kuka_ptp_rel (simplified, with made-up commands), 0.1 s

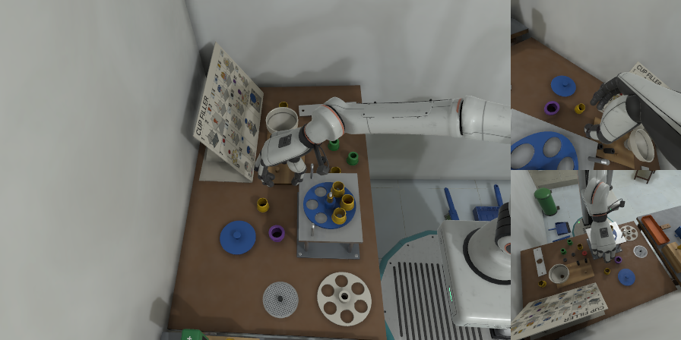R joints 20 11 101 7 39 -36, 664 -154 180, -2 1 -100, 100 -8 -2, 50, tips 21 31 177, 34 102 178, 9 102 178, -14 57 94, -30 55 85. Torso joints 376. Base. Camera 596 445 1173, 13 -53 -84, -99 -8 -10

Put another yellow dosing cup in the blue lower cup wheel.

PTP_REL {A1 -0.43, A2 3.01, A3 -1.60, A4 0.67, A5 -1.69, A6 0.29}
